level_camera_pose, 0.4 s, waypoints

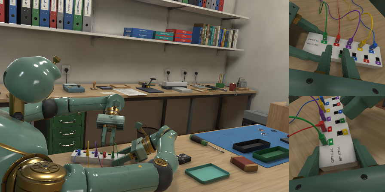R -65 449 1002, -87 50 0, -1 -1 100, 60. L -109 395 1039, 0 58 -82, -100 0 0, 20. Camera 464, 2 19 98, 100 -10 0
R484612500413550500499499600060 L473599510500558418400500500020

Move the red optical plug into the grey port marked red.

R484612500414551500500499600050 L473599510500559419400500500020
